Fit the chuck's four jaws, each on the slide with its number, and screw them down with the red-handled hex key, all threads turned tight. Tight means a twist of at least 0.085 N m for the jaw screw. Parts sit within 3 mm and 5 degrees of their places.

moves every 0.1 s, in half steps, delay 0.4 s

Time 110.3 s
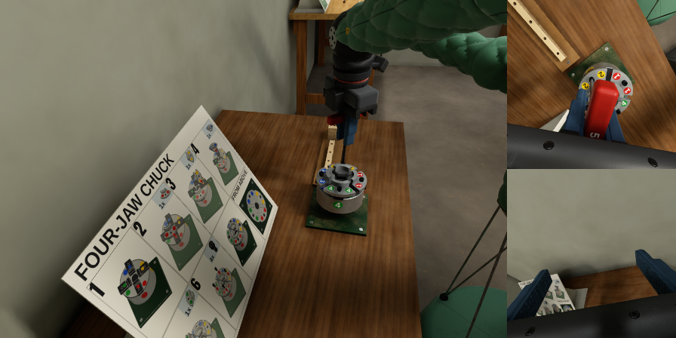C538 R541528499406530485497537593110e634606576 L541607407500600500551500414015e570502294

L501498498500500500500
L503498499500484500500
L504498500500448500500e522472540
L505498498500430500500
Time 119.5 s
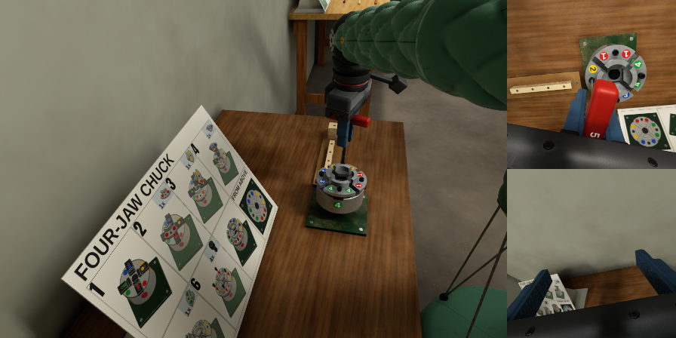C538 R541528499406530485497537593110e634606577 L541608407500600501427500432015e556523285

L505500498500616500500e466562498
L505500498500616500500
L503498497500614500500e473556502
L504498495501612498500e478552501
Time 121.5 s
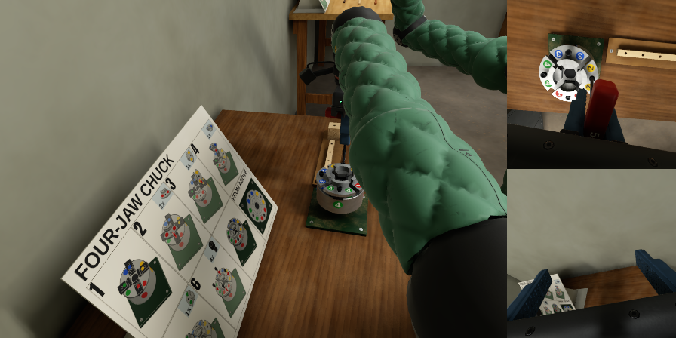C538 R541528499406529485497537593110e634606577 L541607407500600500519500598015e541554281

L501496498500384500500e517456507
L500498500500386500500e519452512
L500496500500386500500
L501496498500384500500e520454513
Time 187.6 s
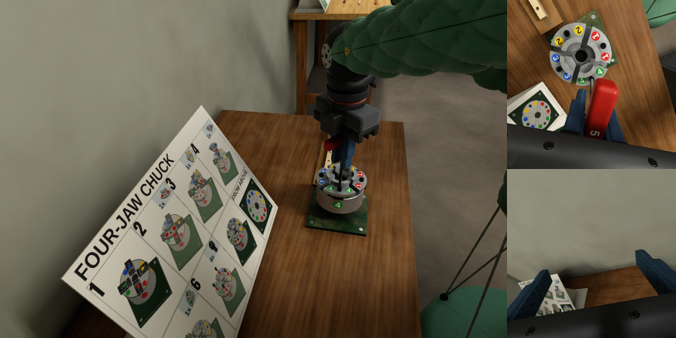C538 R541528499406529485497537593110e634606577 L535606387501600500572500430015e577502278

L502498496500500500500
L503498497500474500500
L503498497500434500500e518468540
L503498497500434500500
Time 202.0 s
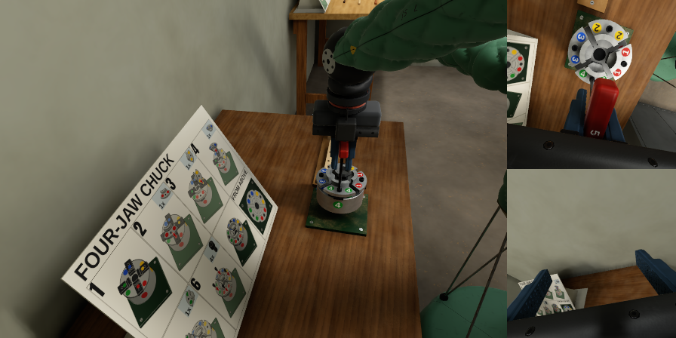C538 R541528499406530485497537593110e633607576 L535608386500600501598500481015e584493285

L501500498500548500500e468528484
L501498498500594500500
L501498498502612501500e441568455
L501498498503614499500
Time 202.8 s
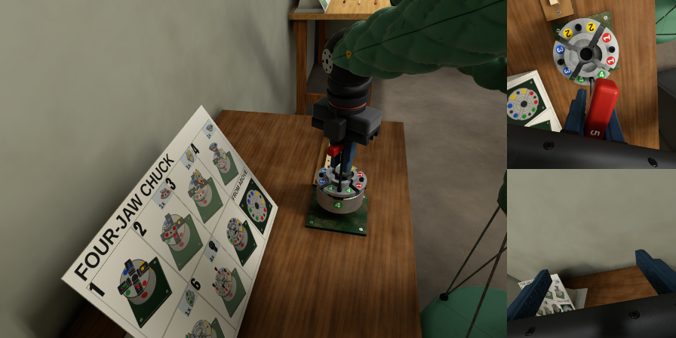C538 R541528499406529485497537593110e633607576 L535609387500600500560500420015e575504276

L502500501500614500500e458564482
L504500500502610501500e463560484
L504500500502612501500e465558485
L504500500502612501500
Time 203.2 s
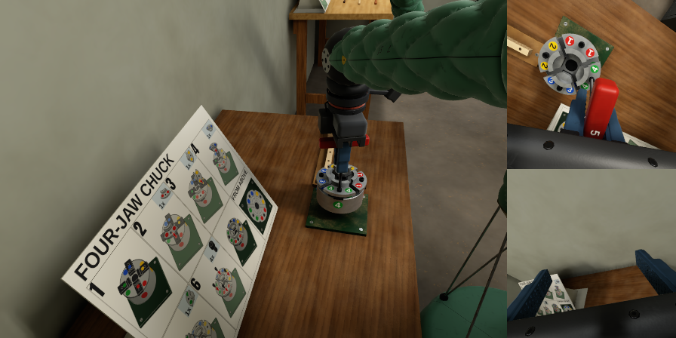C538 R541528499406529485496537593110e633607576 L535609387500600500490500401015e569514271

L504500500500610500500e466558492
L503500497501610498500e470552498
L503500497501610498500
L505500498502614501500e472554494
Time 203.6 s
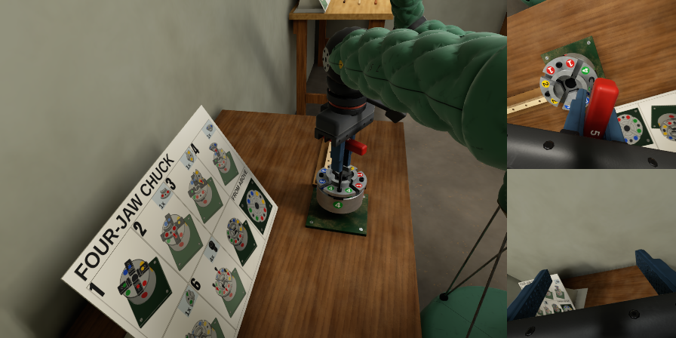C538 R541528499406529485496537593110e633607576 L535609387500600501414500449015e561529265

L505500498502614501500
L503500497500614500500e476548501
L503500497500614500500
L504500495500614500500e478548501
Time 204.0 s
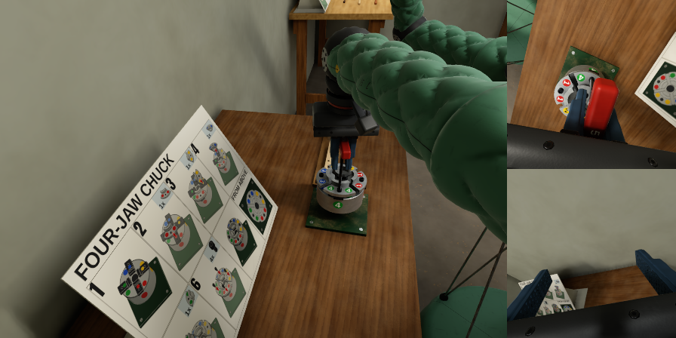C538 R541528499406530485497537593110e634607576 L536609387501600501404500528015e556539263

L504500495502614501500
L502500494502608501500e482542501
L502500496500596500500
L502500496500584500500
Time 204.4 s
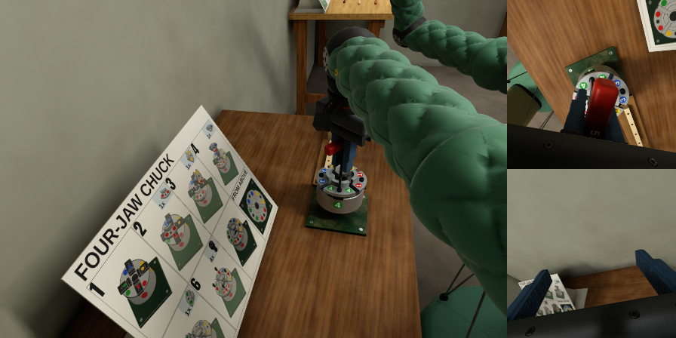C538 R541528499406530485497537593110e634607576 L536609387501600500457500590015e552549262

L502500496500572500500e488530503
L502500496500562500500
L502500496500538500500
hold
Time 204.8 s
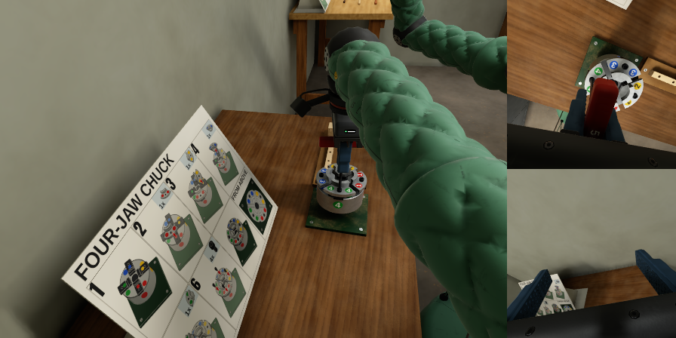C538 R541528499406529485497537593110e634607576 L536609387500600500520500598015e550554261

hold
L503498499500494500500
L503496499500486500500
L502482501500482500500e500486511
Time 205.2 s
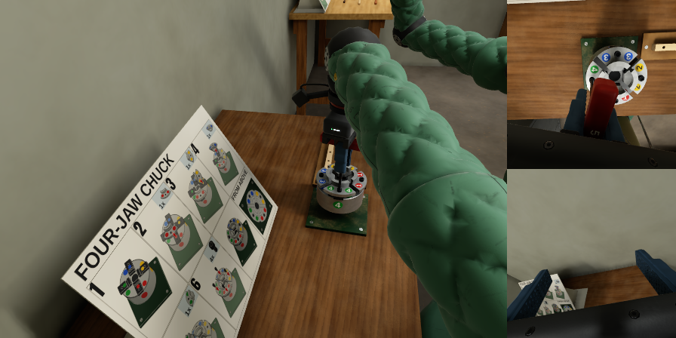C538 R541528499406529485497537593110e634607576 L536609387500600500552500585015e549559261

L503466508500480500500e500476515
L506464527500466500500e493470532
L510476548500446500500e486466553
L512486573500422500500e480458576
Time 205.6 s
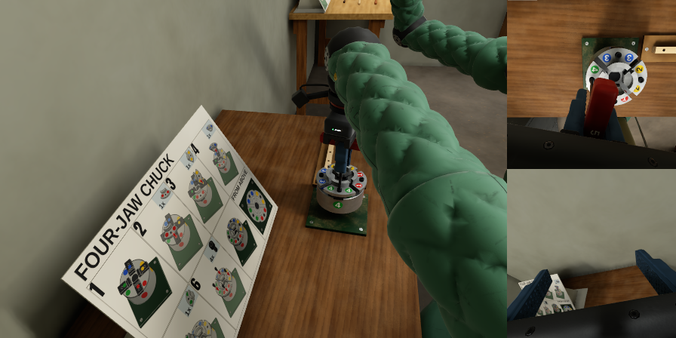C538 R541528499406530485497537593110e634607576 L536609387500600500547500588015e549558261

L514490589500406500500e482450592
L516492596500398500500e485444602
L516494600502392501500e490442609
L516494600502392501500e497444610
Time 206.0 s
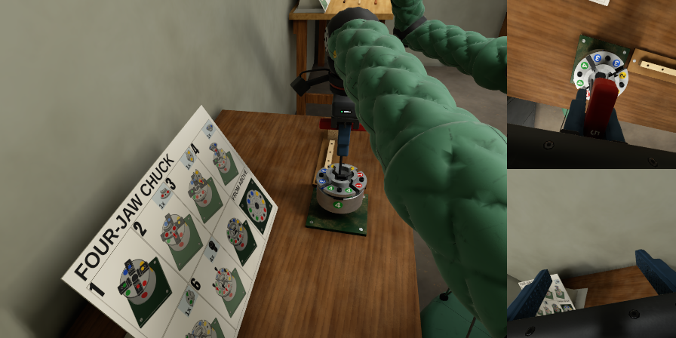C538 R541528499406530485497537593110e634607576 L537603397501600500507500600015e547548271

L518496601500392500500e501446614
L518496601500390500500e506446618
L517496603502390501500e514446619
L516498605502388501500e523446625
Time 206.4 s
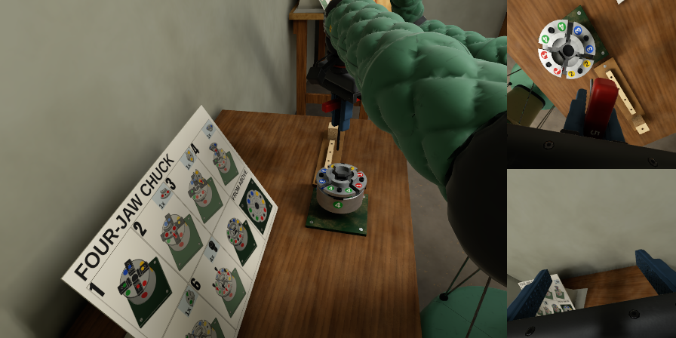C538 R541528499406530485497537593110e634607576 L540602418501600500436500577015e546535293

L517500607500384500500e529448630
L516506609500382500500e536454635
L517516607502382501500e539462637
L516528594502388501500e540474626
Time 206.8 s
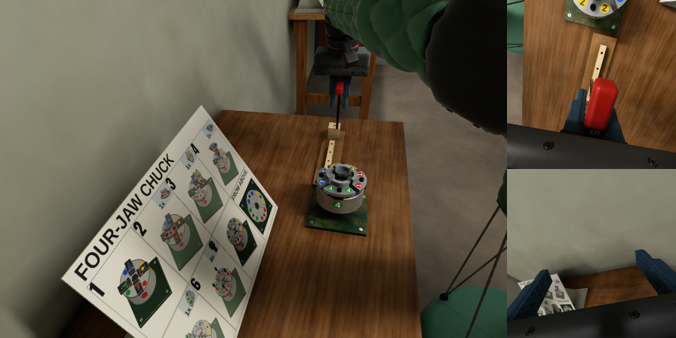C538 R541528499406530485497537593110e634606576 L543602438501600500401501516015e549525311

L513540575502400501500e535484611
L509548550502416501500e527496590
L505546524502438501500e517502562
L502532505500460500500e507506540
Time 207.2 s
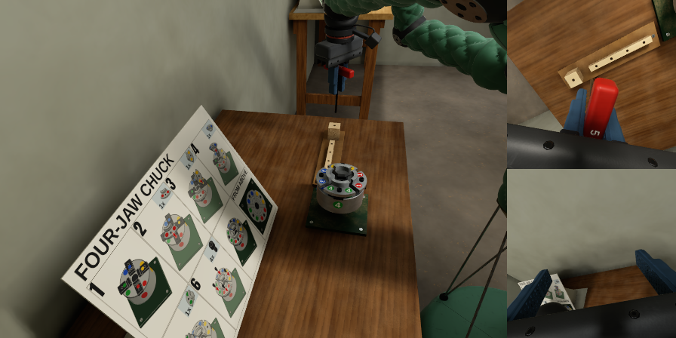C538 R541528499406530485497537593110e634606576 L546606464501600500430500428015e559511343

L501512498500482500500e499510523
Le494512513
hold
hold
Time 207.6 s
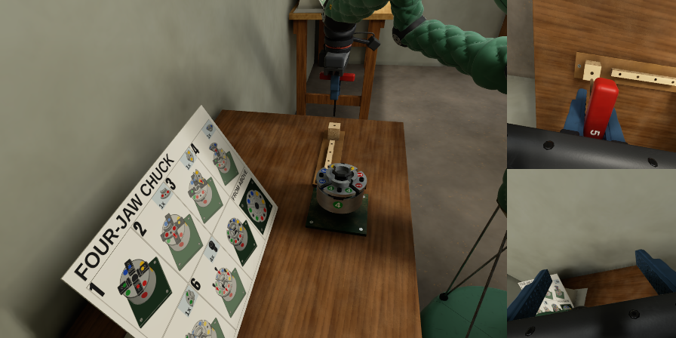C538 R541528499406529485497537593110e633606576 L547616471500600500472500404015e565509356

L505510498
L508524497500502500500
L508524497
L505516498
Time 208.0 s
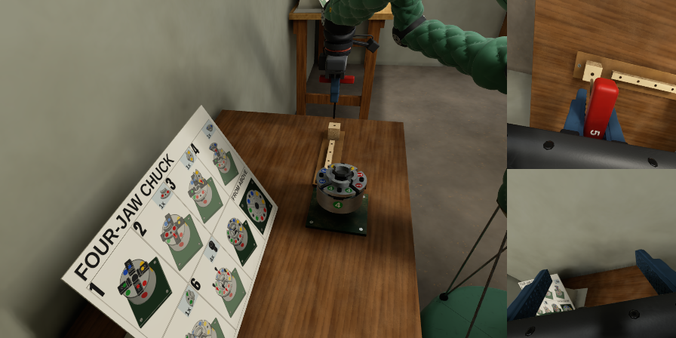C538 R541528499406529485497537593110e633606576 L547616471500600500474501404015e565509356

L503512499
L501510498e495512517
hold
L502506496
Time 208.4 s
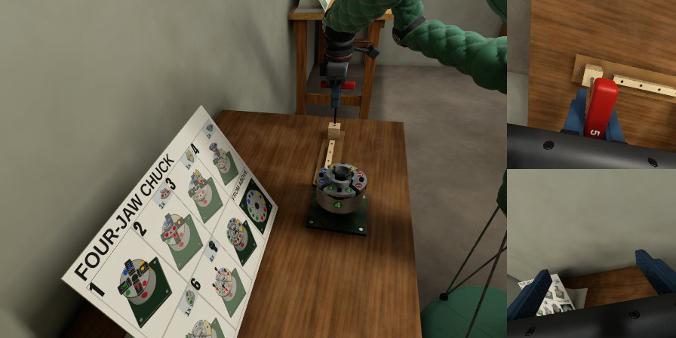C538 R541528499406530485497537593110e633606576 L548621471500600500473500404015e564510357

hold
hold
L501482498
L501462498
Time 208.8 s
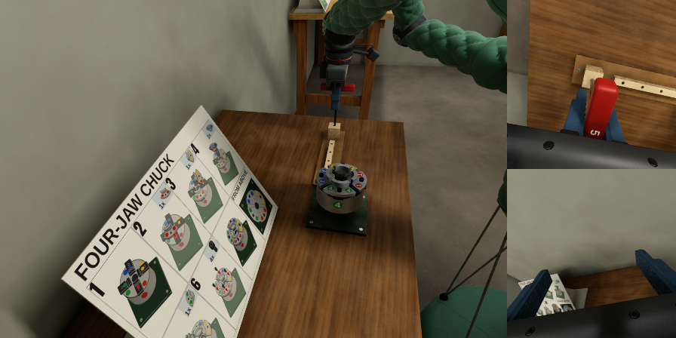C538 R541528499406529485497537593110e633606576 L548622471501600501473501404015e564510358

L503462497
hold
L503494497
hold
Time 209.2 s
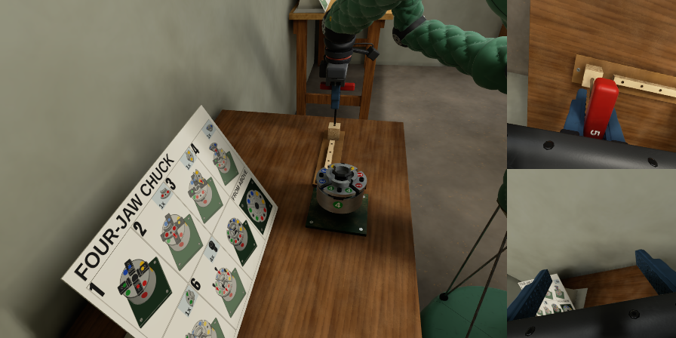C538 R541528499406530485497537593110e633606576 L548619471500600500473500404015e564510357

L501498498
L501508498
L501518498500498500500
L502520496
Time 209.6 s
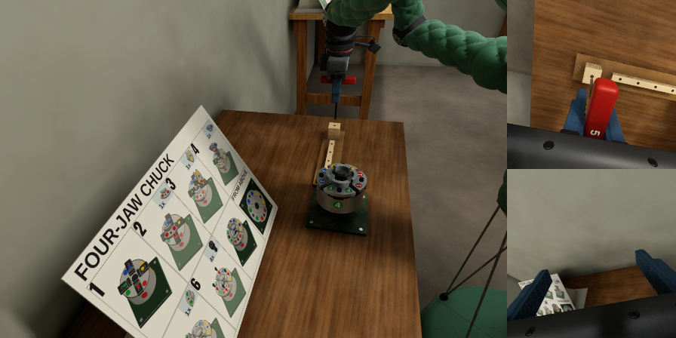C538 R541528499406529485497537593110e633606576 L548617471500600500473500404015e565509356

L503516499e480528511
L503512499e475534509
L501512498e473536506
Le482526507
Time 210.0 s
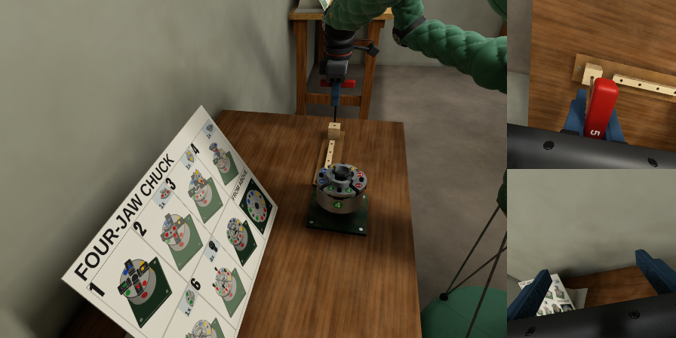C538 R541528499406529485497537593110e633606576 L548620471501600500474500404015e564510357

hold
hold
hold
L503510497
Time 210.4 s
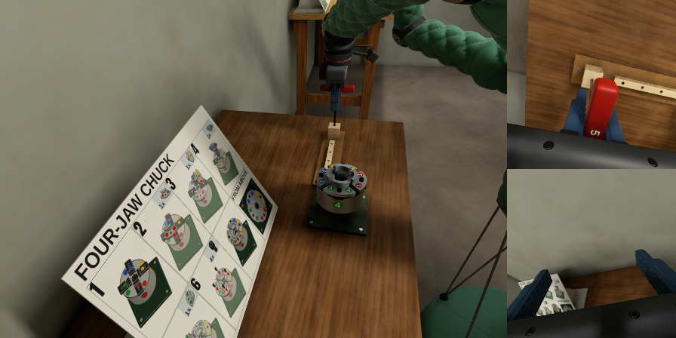C538 R541528499406530485497537593110e633606576 L548623471501600500474500404015e560514356

L503524497
L501532498
L501530498
L503522499
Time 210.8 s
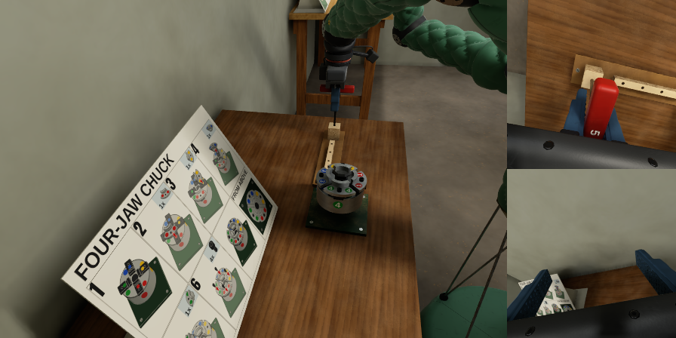C538 R541528499406529485497537593110e633606576 L548624471500600500474500404015e560515356

L503516499
hold
hold
hold
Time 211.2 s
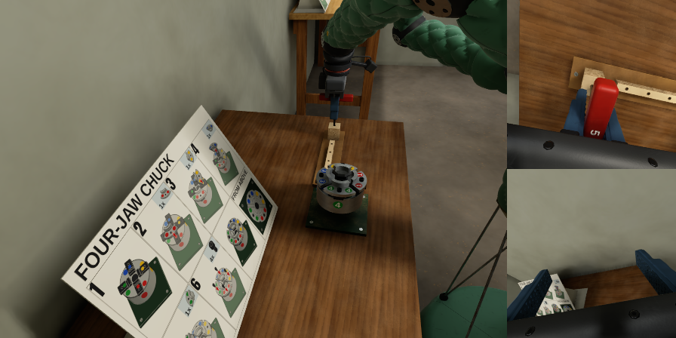C538 R541528499406530485497537593110e633606576 L548630471501600500474500404015e558518358

L501498498500500500525
hold
L503496497
L503496497
hold
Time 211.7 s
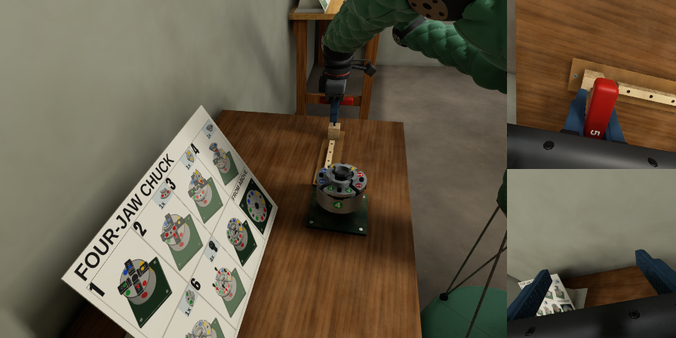C538 R541528499406529485497537593110e633606576 L548632471500600500474500404015e558519359

hold
L501484498e501502509
L501462498e506494502
L503434499e509486495
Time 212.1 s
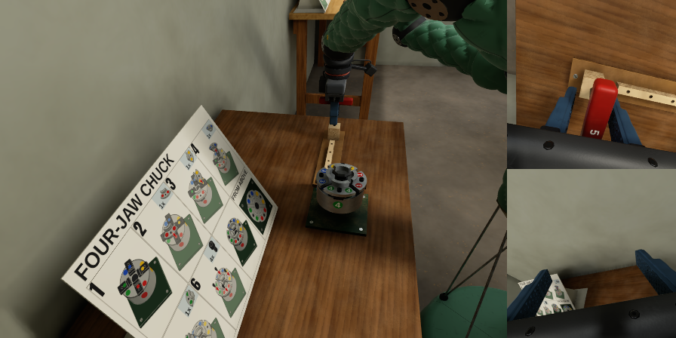C538 R541528499406529485497537593110e633606576 L548632471501600500474500404040e558518358

L503410497e512480488
L499410497500506504500e514478488
L493430497501516513500e516480494
L485450500503526523500e519478502
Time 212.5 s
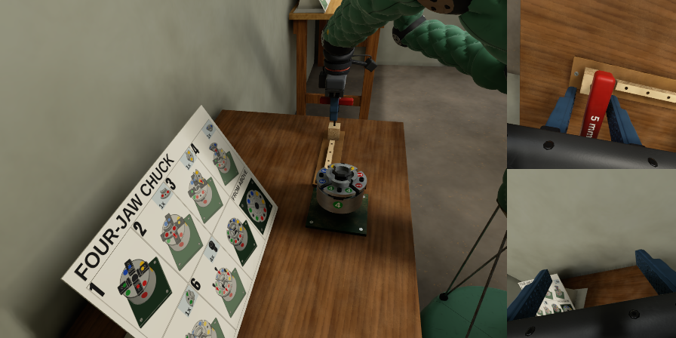C538 R541528499406530485497537593110e633606576 L548625471501600500474500404040e560515357

L476464501503534529500e524478506
L468468499500538535500e527476509
L465470500497540538500e528476512
L463468499495542541500e530472515
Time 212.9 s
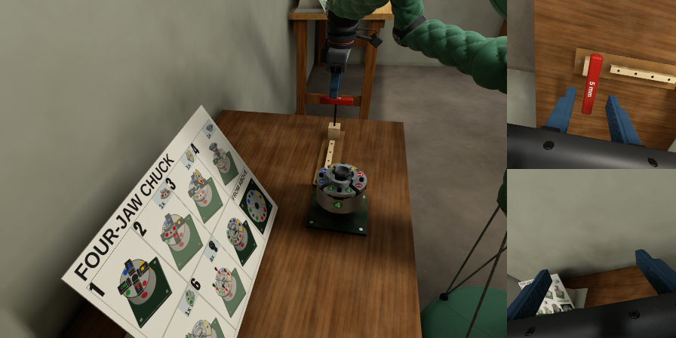C538 R541528499406529485496537593110e633606576 L546611471494600501466499406040e563510353

L463468499493540541500e534474517
L463466499489538541500e534476521
L463466499486538544500e537476525
L463466499484536543500e540476528
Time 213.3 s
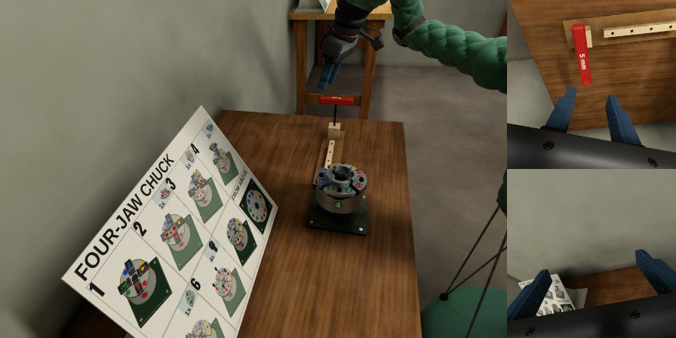C538 R541528499406529485497537593110e633606576 L539604472469595505442486419040e570502353

L466468498482534542500e542478533
L466468498481530540500
L472470499482526536500e508500521
L481478498486518527500e482516507
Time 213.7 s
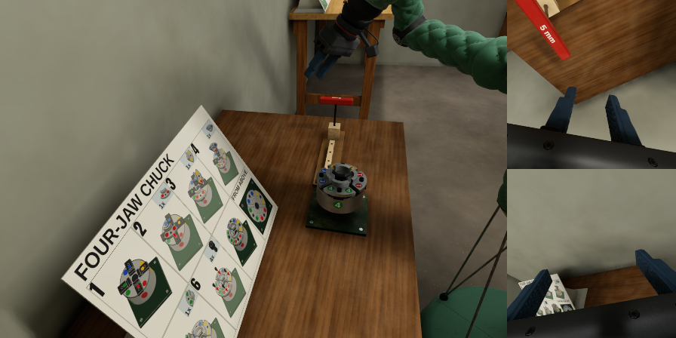C538 R541528499406529485497537593110e633606576 L531598472444582510430460440040e579495354

L490490498
L497496497498502504500
hold
hold
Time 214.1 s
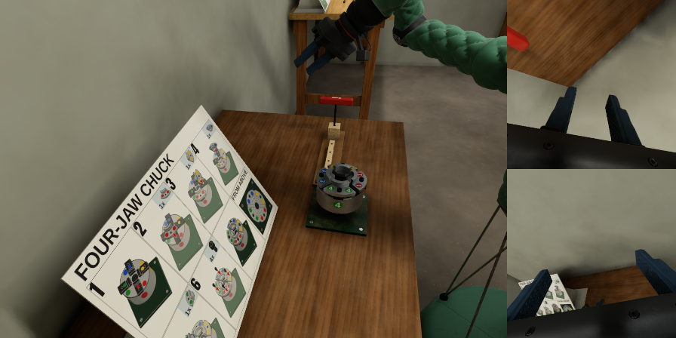C538 R541528499406529485496537593110e633606576 L524592472427566514434435462040e587490358

hold
hold
hold
hold
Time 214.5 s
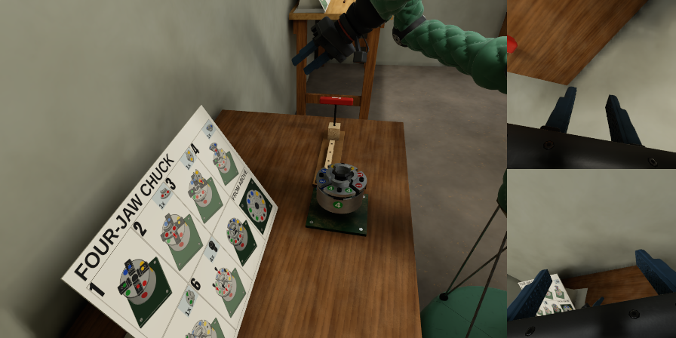C538 R541528499406529485497537593110e633606576 L523592472425564514436432465040e585491357

hold
hold
hold
hold
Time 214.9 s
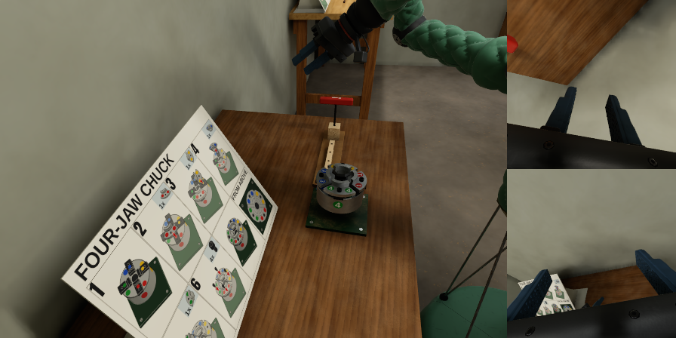C538 R541528499406530485497537593110e633606576 L523592472425564514436432465040e585491357

hold
hold
hold
hold
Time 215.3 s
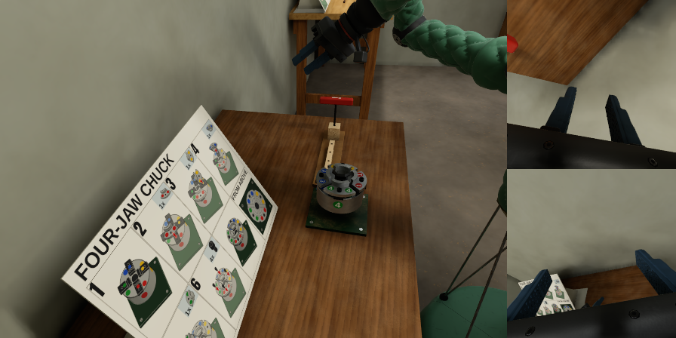C538 R541528499406529485497537593110e633606576 L523592472425564514436432465040e585491357

done
